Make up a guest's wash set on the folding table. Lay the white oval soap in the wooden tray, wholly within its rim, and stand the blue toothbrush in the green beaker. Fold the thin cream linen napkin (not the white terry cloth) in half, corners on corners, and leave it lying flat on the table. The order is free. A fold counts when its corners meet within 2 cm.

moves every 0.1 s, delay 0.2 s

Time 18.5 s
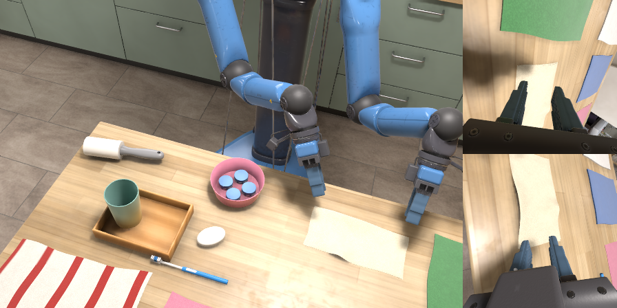C550 R556723411526573437476442422029e507716511 L609721393476577442469437429038e599724486

R458484487511491512500 L500449498493498501500
R458485487511491512507 L500450499493499501519
R458484487511492512500 L500452498493499501500
R459484487511492512508 L500456498494499501507
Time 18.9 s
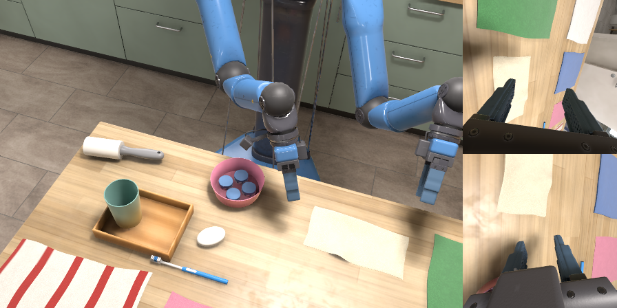C550 R538716405519586453497453412044e504706497 L609699392476571434472430435073e603719478

R458484486511491512500 L500467499496499500500
R458484486511491513507 L500479500497499500500
R457483487511492513500 L500490500
R458483487511492512507 L500497500
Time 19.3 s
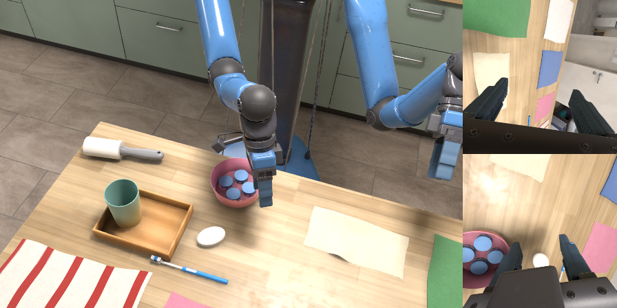C550 R519709399508595470517469406059e499693484 L609681392477565427473424441094e607712470

R459483487510491512500
R462484488509492511503
R470488491507494508500
R481492495504496505500
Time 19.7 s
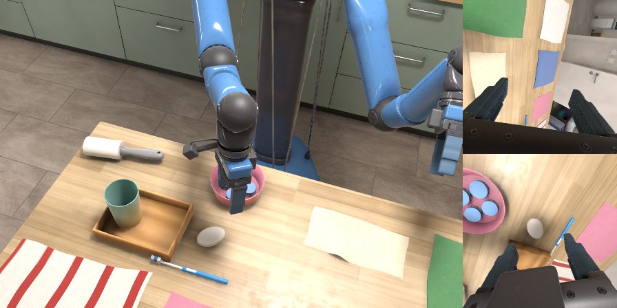C550 R501702393492599487534490406073e494674474 L609678392477564426474423441094e608711469

R491496498502499503500
hold
hold
hold
